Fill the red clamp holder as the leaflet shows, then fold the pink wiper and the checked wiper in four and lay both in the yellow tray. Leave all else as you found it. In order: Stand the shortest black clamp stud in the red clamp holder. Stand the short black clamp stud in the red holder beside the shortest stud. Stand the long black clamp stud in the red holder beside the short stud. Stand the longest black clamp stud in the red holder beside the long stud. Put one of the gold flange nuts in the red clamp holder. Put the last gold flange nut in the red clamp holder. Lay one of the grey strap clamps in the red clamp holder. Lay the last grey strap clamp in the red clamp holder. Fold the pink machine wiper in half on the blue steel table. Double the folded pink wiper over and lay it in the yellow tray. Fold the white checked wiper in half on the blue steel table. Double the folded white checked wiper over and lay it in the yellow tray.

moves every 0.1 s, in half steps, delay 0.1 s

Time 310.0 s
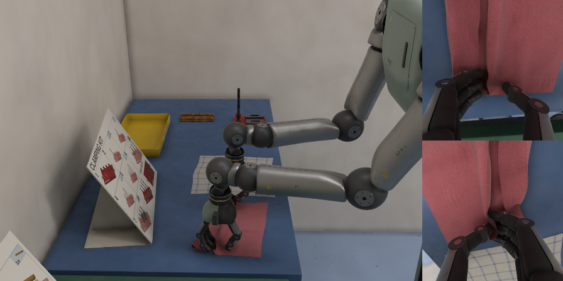C526 R511708568497600501403497523000t500494642i523503644m500512647r477503644e601652587 L500710515497600501597503476034t500526644i523474647m500474647r477473647e587647486

Lt500512501i500497500m500497500r500498500
Lt500512501m500498500
hold
Lt500511501i500497500m500497500r500497500
hold
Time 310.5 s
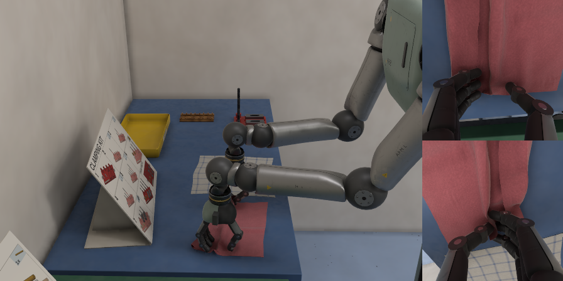C526 R511708568497600501403497523000t500494642i523503644m500512647r477503644e601652587 L500710515498600501597503476043t500533645i523472647m500472647r477472647e587647487

Lt500511501i500494500m500495500r500494500
Li500494500r500494500
Lt500510501i500493500m500495500r500493500
Lt500510501r500493500
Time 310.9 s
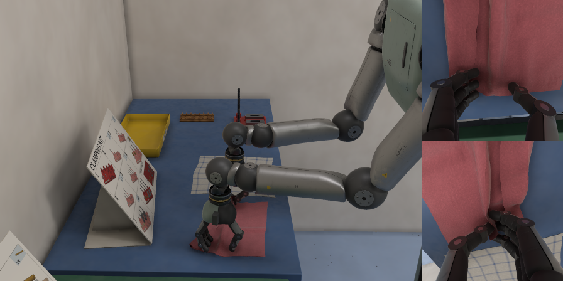C526 R511708568497600501403497523000t500494642i523503644m500512647r477503644e601652587 L499710516497600501597503476052t500537645i523467647m500468647r477467646e587647487

L507510496t500500501i500504500m500504500r500503500
L507510496500500500500t500493500i500509500m500509500r500509500
Lt500489500i500512500m500511500r500512500
Lt500488500i500505500m500505500r500511500
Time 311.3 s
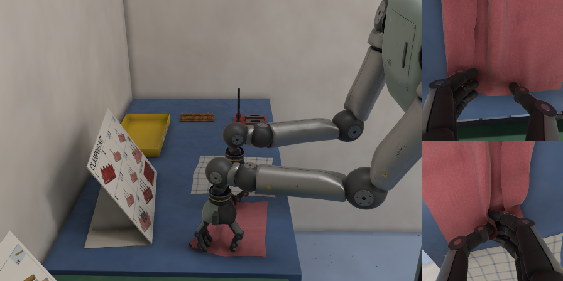C526 R511708568497600501403497523000t500494642i523503644m500512647r477503644e601652587 L500710515498600500597502476051t500538645i523468647m500469647r477466646e587647487

Lt500488500i500505500m500505500r500505500
Lt500498499i500501500m500501500r500500501
Lt500493498i500505499m500505499r500502499
Lt500489497i500507499m500507499r500506499
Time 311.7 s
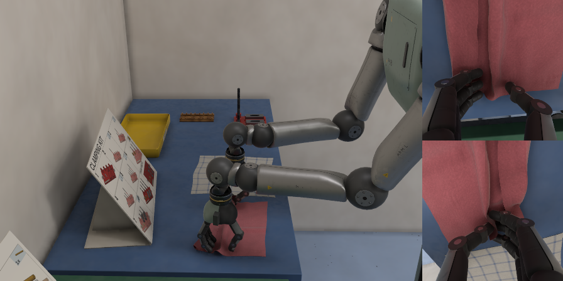C526 R511708568497600501403497523000t500494642i523503644m500512647r477503644e601652587 L500710515498600500597502476038t500532645i523474646m500476646r477475646e587647487

Lt500486497i500508499m500507499r500506499
Lm500506499
Lt500491498i500505499m500505499r500505499
Lt500493499i500505500m500505500r500505500
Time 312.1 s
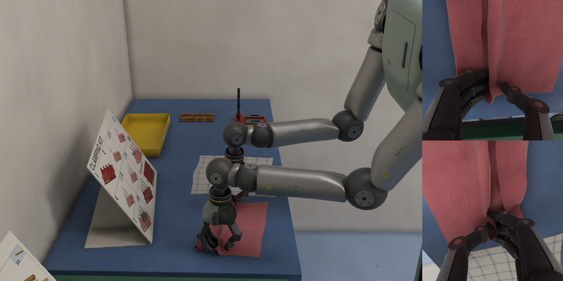C526 R510708568497600501403497523000t500494642i523503644m500512647r477503644e601652587 L500711515497600501597503476020t500521642i523482645m500483645r477481645e587647486

Lm500504500
Lt500496499i500504500m500504500r500504500
Lt500496499i500504500m500504500r500504500
Lt500496500i500504500m500504500
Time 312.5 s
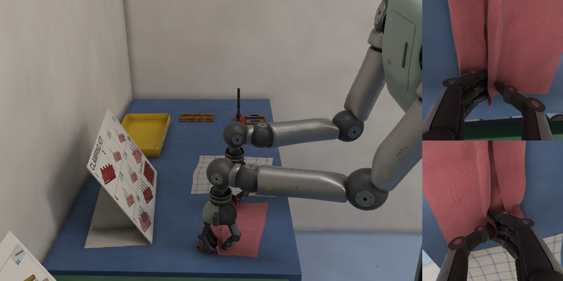C526 R511708568497600501403497523000t500494642i523503644m500512647r477503644e601652587 L500711515497600501597503476009t500515641i523487644m500488644r477486644e588648486

Lr500503500
Lt500497500i500503500m500503500r500502500
Lt500496499m500503500r500503500
L502498499500500500500i500502500m500503500
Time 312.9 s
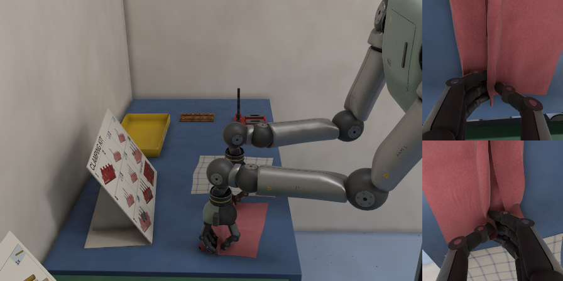C526 R511708568497600501403497523000t500494642i523503644m500512647r477503644e601652587 L500711515497600501597503476002t500512642i523492644m500492644r477490644e588648486

L503496497t500496499i500502500m500503500r500503500
L504494499t500496499i500502500m500504500
L504492499t500496499i500502500m500504499r500502500
L503486500t500496499i500502500r500502500
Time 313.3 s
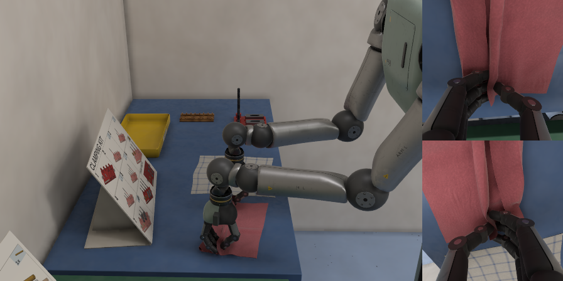C526 R510708568497600501403497523000t500494642i523503644m500512647r477503644e601652587 L500710515497600501597503476000t500510641i523494644m500492645r477493644e588648486

L502482499t500495499i500502500m500505499r500502500
L502484499i500502500
Li500502500m500506498r500502500
L503498500t500494498i500502500m500507498r500502500
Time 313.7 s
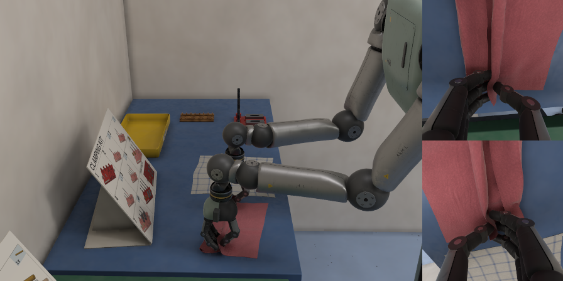C526 R511708568497600501403497523000t500494642i523503644m500512647r477503644e601652587 L500707515497600501597503476000t500510642i523496644m500492646r477495644e588648486

Li500502500r500502500
Li500502500r500502500
Lt500493497m500508497
Li500502499
Lr500502499
R503488500 L502488499m500509497
R503464500 L502464499r500501500
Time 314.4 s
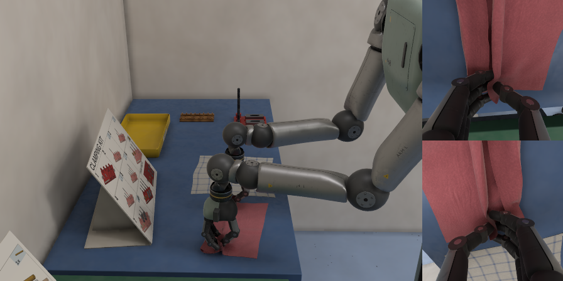C526 R511708568497600501403497523000t500494642i523503644m500512647r477503644e601652587 L500707515497600501597503476000t500509642i523498644m500492647r477498644e588648486

R509440495500502506500 L506442498501500504500i500501500
R522424489498506513500 L510426494502504511500
R534414484496508520500 L515416490503508519500
R541410480494510524500 L516410488504510523500i500501500r500501500
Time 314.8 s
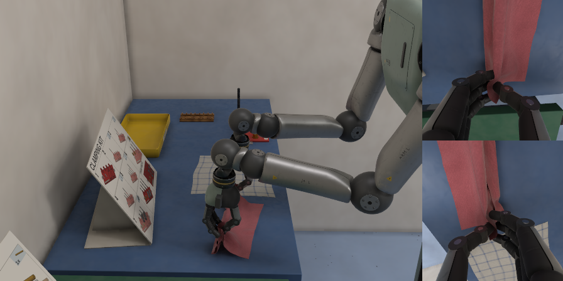C526 R513694567490600500404491526000t500494642i523503644m500512647r477503644e604653589 L501694514491600502596509474000t500509642i523499644m500492647r477498644e590649485

R543410479493510525500 L518410487504510526500
R538418483493508522500t500507497 L515418490503508524500
R531428484493508519500 L511430491502506520500
R522446489495506512500 L509448492501506513500
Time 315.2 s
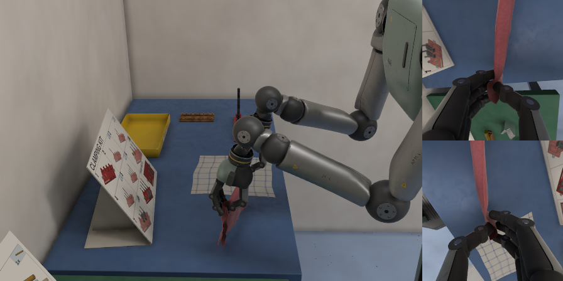C526 R521675562472596496409475533000t500495643i523503644m500512647r477503644e614655595 L504675512473596506591528468000t500509642i523499644m500492647r477499644e598652481

R513468494495502507500 L506468495499504508500
R507486496 L503486497
Rr500499500
hold
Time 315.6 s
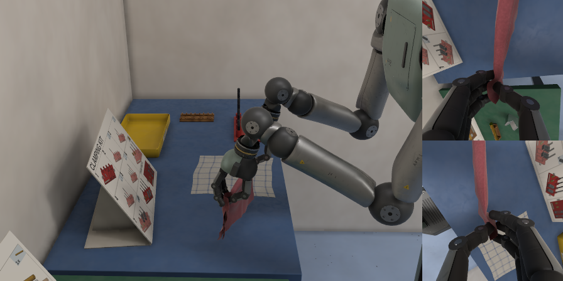C526 R523669561467594494411472536000t500495643i523503644m500512647r477503644e616655598 L504669511468594506588532466000t500509642i523499644m500492647r477499644e600653479

Rt500507497
hold
Ri500498500
Rm500490497
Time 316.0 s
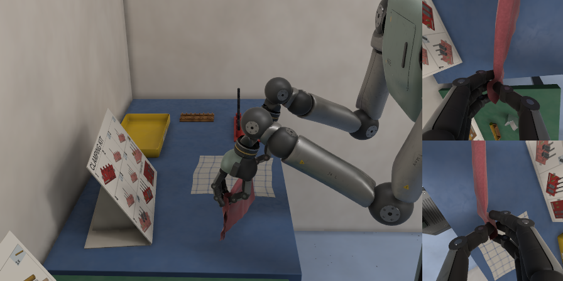C526 R523669561468594494411472536000t500495643i523503644m500512647r477502644e616655597 L504669511468595506588532466000t500509642i523499644m500492647r477499644e600653479

hold
Rt500508497
Rt500508496r500499500
hold
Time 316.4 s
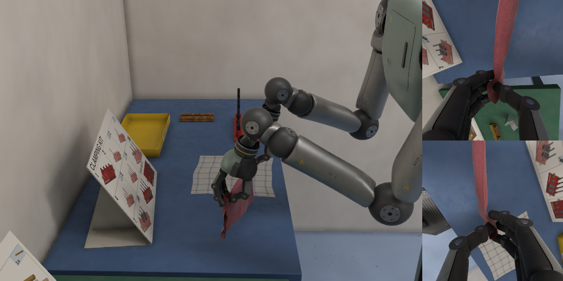C526 R523669561468594494411472536000t500495643i523502645m500512648r477502644e616655597 L504669511468595506588532466000t500509642i523499644m500492647r477499644e600653479

Rt500508496i500498499m500489496
hold
hold
hold
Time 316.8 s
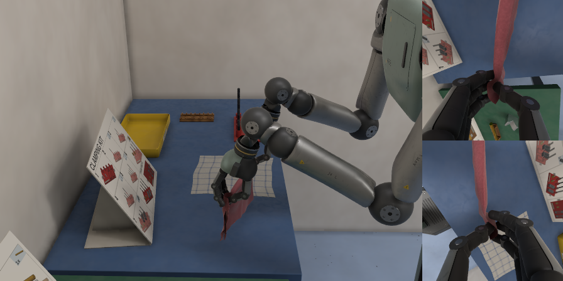C526 R523669561468594494411472536000t500495643i523502644m500512648r477501644e616655597 L504669511468595506588532466000t500509642i523499644m500492647r477499644e600653479

hold
hold
hold
hold
R493520504502502499500 L493520504502500499500
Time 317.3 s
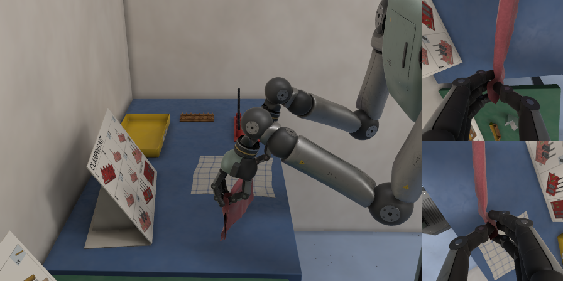C526 R523669561468594494411472536000t500495643i523502644m500512648r477501644e616655597 L504669511468595506588532466000t500509642i523499644m500492647r477499644e600653479

R483544507502502496500 L483544507500500497500
R475554511503500495500 L477554510499500496500
R471554512502500493500 L472552511499502493500
R461552516502500493500 L461550516499502493500
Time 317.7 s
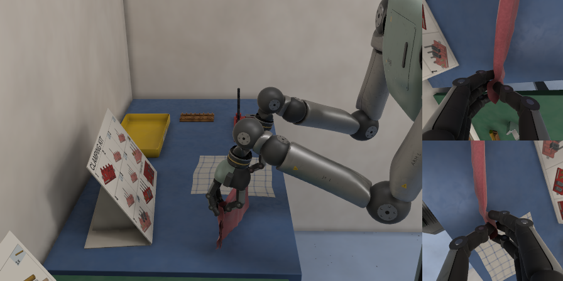C526 R519679563471596496410474536000t500495643i523502644m500512648r477501644e615655596 L500679512471596506589529466000t500509642i523499644m500492647r477499644e598653480

R452548518503500492500 L451548519499500493500
R446546520503500492500 L445546519498500491500
R442544522502500490500 L442544522499500490500
R439546524502500487500 L439544521499500487500
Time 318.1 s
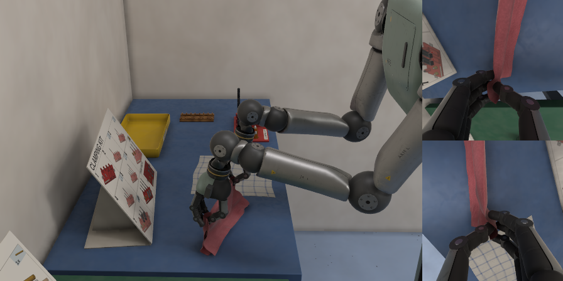C526 R508690567478597497409480536000t500495643i523502644m500512648r477501644e608654591 L489690517478597505591522465000t500509642i523499644m500492647r477499644e588648484

R436544524501500486500 L436544521498500486500
R442540522502500487500 L441542520498500489500
R449534521502500490500 L448536519498500491500
R458528518 L458528516
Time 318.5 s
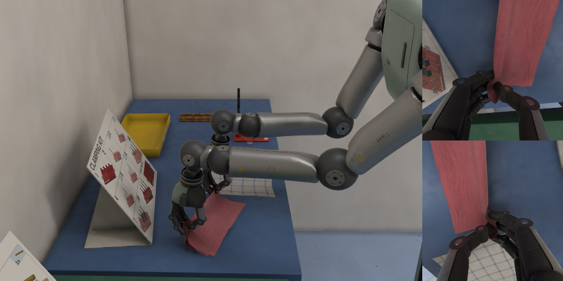C526 R494700572488599499407490535000t500495643i523502644m500512648r477501644e593648586 L475700522488599504593513465000t500509642i523499644m500492647r477499644e571636491

R467520513 L468518512
R485510508 L487510503
L500500500
R503496500
